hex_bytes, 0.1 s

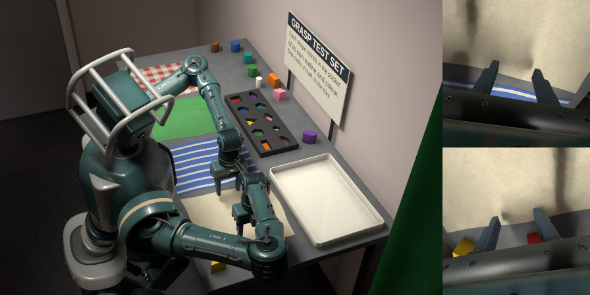R 91 1208 996, -1 100 0, 94 1 33, 56. L 25 1208 1178, -1 100 -1, -94 -1 -35, 57. Base. Camera 1247, 0 66 75, 100 0 0

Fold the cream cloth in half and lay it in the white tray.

7FF80185E8008008007CF80380385B8008008007C4800800800
